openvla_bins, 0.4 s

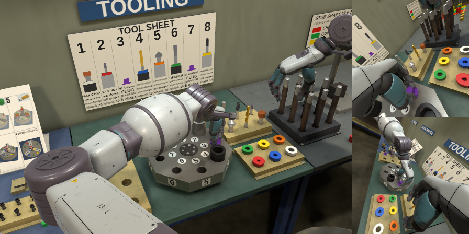R 378 -73 988, 3 82 58, -98 -9 18, 45, tips 22 25 153, 34 91 155, 9 91 154. L 142 73 1068, 8 81 57, -32 57 -76, 10, tips 21 -44 152, 33 -74 153, 8 -74 153. Base. Camera 766, -4 -82 -57

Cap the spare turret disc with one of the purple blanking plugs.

128 128 128 128 128 128 98 128 128 128 128 128 128 128 128 128 128 115 119 128 128 128 0 128 128 128 128 128 128 128 128 128 128 128 128
